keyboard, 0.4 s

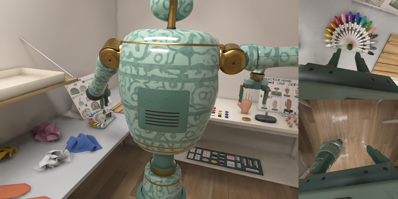R 568 362 1073, 0 100 0, 98 0 -17, 110. L -303 525 1370, -1 100 1, 33 -1 94, 44. Base. Camera 654, 1 32 95, 100 -2 0

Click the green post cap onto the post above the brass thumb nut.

L> d20 r29 s63 z66
